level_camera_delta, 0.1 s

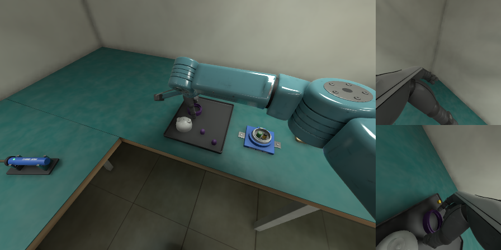R 24 382 428, 20 98 0, 7 -2 100, 45, tips 15 6 125, 15 88 125, 6 43 74. L -112 -25 329, 52 56 64, 76 4 -65, 96, tips 15 12 123, 21 -106 124, 4 -106 125. Base. Camera 407, 0 75 66, 100 0 0

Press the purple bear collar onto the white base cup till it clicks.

R500502500500500500499t500500500i500498500m500500500 L500500500
